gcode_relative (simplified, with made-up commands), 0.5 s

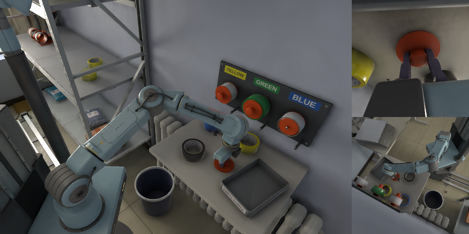R 631 187 18, 0 0 -100, -72 -69 -1, 29. Base. Camera 419 -417 746, -1 77 -63, 100 2 1

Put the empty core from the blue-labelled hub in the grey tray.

G91 G1 X2.9 Y2.4 Z2.5 A-0.2 B0.0 C0.0 S44.7
